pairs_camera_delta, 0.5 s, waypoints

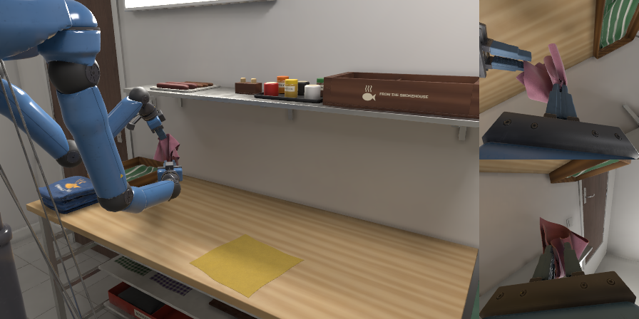R -291 20 1619, -18 -39 90, -98 7 -16, 22. L -322 -100 1619, 23 60 77, -41 -65 63, 3. Base. Camera 724, -2 -95 -30

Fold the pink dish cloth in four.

R: position x=-1 y=-2 z=+4 | L: position x=+0 y=+0 z=+0 rotation rx=+0.0 ry=-0.1 rz=-0.1 grip=-3 | base forward=+0 left=+0 turn_left=+0.0
